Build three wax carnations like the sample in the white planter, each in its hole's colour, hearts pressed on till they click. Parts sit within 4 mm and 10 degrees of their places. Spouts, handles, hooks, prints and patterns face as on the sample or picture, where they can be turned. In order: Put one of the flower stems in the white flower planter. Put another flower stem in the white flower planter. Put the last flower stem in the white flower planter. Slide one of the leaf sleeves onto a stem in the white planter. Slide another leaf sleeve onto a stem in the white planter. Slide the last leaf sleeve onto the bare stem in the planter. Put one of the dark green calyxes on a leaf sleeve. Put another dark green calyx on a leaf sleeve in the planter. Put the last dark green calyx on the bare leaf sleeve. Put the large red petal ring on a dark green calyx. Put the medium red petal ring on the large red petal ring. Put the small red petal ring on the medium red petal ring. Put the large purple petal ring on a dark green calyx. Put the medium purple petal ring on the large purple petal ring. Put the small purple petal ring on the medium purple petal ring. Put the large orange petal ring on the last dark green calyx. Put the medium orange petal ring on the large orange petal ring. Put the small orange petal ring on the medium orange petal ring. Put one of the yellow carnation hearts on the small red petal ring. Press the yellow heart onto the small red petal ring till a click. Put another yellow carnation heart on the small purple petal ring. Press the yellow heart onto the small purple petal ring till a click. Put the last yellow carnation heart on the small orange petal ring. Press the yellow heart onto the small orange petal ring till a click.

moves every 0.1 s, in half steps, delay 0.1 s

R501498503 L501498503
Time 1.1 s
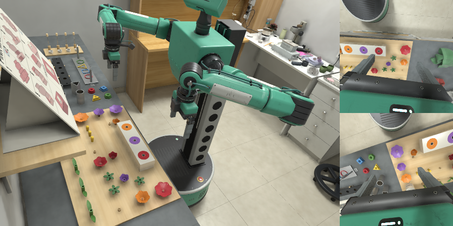C538 R452664525500600500540500408110e429622614 L531650426499600500539500408110e623609420

B501497506
B502490521
B503484536
L502496507 B504481542
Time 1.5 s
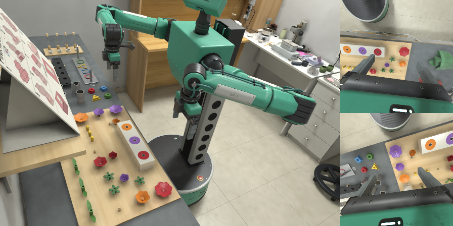C538 R453664522500600501544500410110e426622612 L536651426499600501543501410110e626610423

B504483535
B502490520
hold
hold
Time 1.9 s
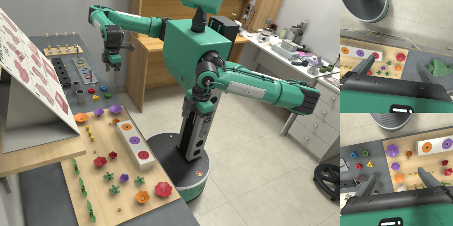C538 R453664518501600500551500414110e419622603 L544650430499600500551500414110e637609436

hold
hold
hold
hold
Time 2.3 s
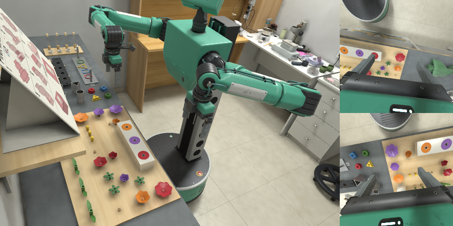C538 R454664517500600500551500414110e419622603 L545650429499600500551501414110e637609436

hold
hold
hold
hold
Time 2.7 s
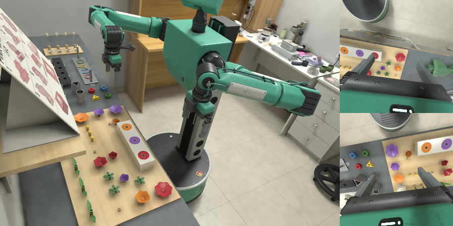C538 R454664517500600500551500414110e419622603 L545650429499600500551501414110e637609436

Le493522489
Le488550479
Le485560476
Le486556478
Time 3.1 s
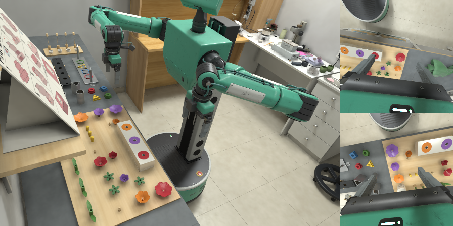C538 R454664517500600500551500414110e419622603 L545650429499600500551501414110e636614434

Le481548481
Le484540484
Le486534486
hold
